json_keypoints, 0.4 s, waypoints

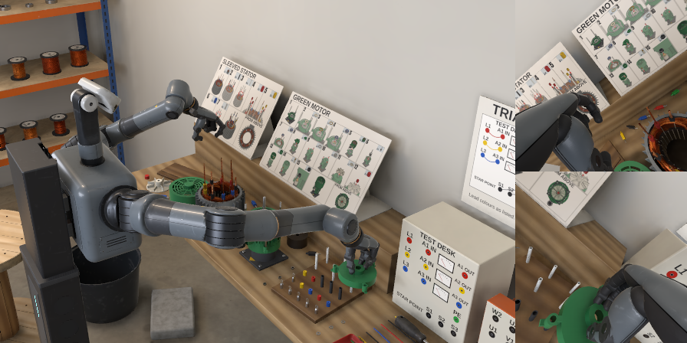R 647 -469 156, 0 -1 -100, 99 12 0, 29, tips 15 18 124, 25 63 125, 6 63 124, -14 43 56. L 546 259 289, -1 0 -100, -99 -11 1, 28, tips 17 -16 108, 27 -78 109, 6 -44 75, -13 -40 66. Base. Camera -402 -1595 1292, 46 74 -48, 85 -53 0
{"right": {"points": [647.2, -467.9, 276.0, 622.7, -471.7, 156.0, 671.2, -466.0, 155.9], "thumb": [15.5, 17.7, 123.6], "index": [24.9, 62.6, 125.3], "middle": [5.6, 63.4, 123.9], "ring": [-13.6, 43.4, 56.1]}, "left": {"points": [546.9, 259.4, 409.0, 522.1, 256.9, 289.1, 570.2, 262.0, 288.8], "thumb": [16.9, -15.7, 107.7], "index": [26.8, -77.5, 109.4], "middle": [5.6, -43.7, 74.6], "ring": [-13.1, -40.5, 66.3]}, "base": [0.0, 0.0, 0.000]}

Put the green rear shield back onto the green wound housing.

{"right": {"points": [628.2, -390.0, 333.5, 610.9, -392.7, 213.6, 644.6, -389.3, 213.5], "thumb": [22.4, 58.7, 109.6], "index": [22.9, 40.8, 116.4], "middle": [5.6, 45.4, 115.0], "ring": [-13.4, 43.5, 56.1]}, "left": {"points": [546.8, 259.7, 409.2, 522.0, 257.1, 289.4, 570.3, 262.3, 289.1], "thumb": [17.0, -15.7, 107.7], "index": [26.9, -77.9, 109.3], "middle": [5.6, -43.9, 74.4], "ring": [-13.3, -40.6, 66.0]}}
